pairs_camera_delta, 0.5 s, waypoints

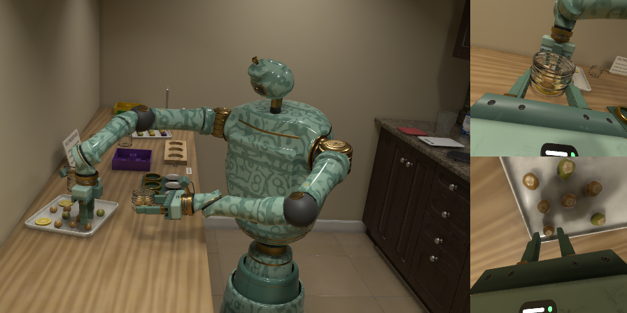R -461 191 1413, -10 94 33, 13 -31 94, 33. L -277 144 1366, -100 1 5, 4 -33 94, 63. Base. Camera 1596, 10 -94 -32

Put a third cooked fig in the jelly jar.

R: position x=-2 y=+20 z=+7 rotation rx=-0.1 ry=-0.1 rz=+0.1 | L: position x=+0 y=-1 z=+0 rotation rx=+0.0 ry=-0.1 rz=+0.2 grip=-10 | base forward=+0 left=+0 turn_left=+0.0
